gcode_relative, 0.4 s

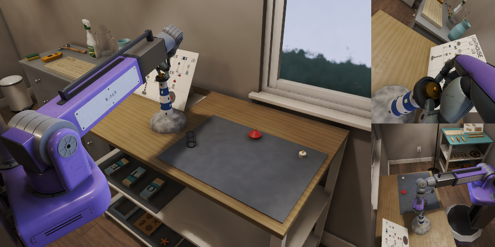R 600 356 1047, 1 0 -100, 7 100 0, 17, tips 16 22 105, 17 73 105, 7 36 86, -8 31 78, -18 32 70. Camera 23 -703 1565, 45 71 -54, 81 -58 -9

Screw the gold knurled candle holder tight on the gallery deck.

G91 G1 X0.4 Y-0.1 Z0.1 A-0.1 B-0.1 C-1.9 S12.2
M100 (thumb) 0.9 4.9 -1.0
M100 (index) 1.4 -4.9 0.1
M100 (little) -0.1 0.2 1.1
